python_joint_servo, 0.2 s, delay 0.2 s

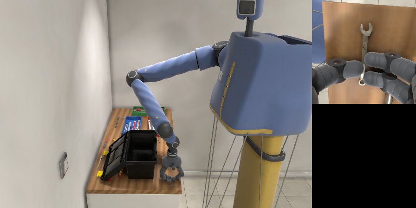R joints 74 15 -123 118 -63 -31 -162, 420 2 4, 0 0 -100, 99 -14 0, 0, tips 0 -12 160, 15 10 161, -15 10 161. Torso joints 904. Base. Camera 718 1294 1061, -14 -91 -39, -99 15 1
arm.servo_j([1.285, 0.265, -2.144, 2.055, -1.100, -0.542, -2.830])
arm.gripper.move(0.000)
arm.move_thumb(0.000, -0.012, 0.160)
arm.move_index(0.015, 0.010, 0.161)
arm.move_middle(-0.015, 0.010, 0.161)
torso.move(0.904)
base.move(0.000, 0.000, 0.000)

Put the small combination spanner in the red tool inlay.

arm.servo_j([1.293, 0.265, -2.141, 2.066, -1.108, -0.537, -2.818])
arm.move_thumb(0.000, -0.009, 0.156)
arm.move_index(0.015, 0.007, 0.158)
arm.move_middle(-0.015, 0.007, 0.158)
